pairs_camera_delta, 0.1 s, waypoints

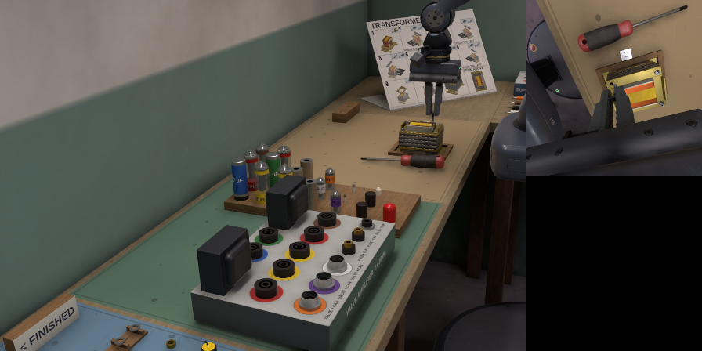R 413 -159 1429, 6 93 37, -89 -12 44, 8. Base. Camera 1329, -7 -93 -37

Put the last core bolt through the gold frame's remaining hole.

position x=+4 y=+2 z=-1 grip=-8 | base forward=+0 left=+0 turn_left=+0.0
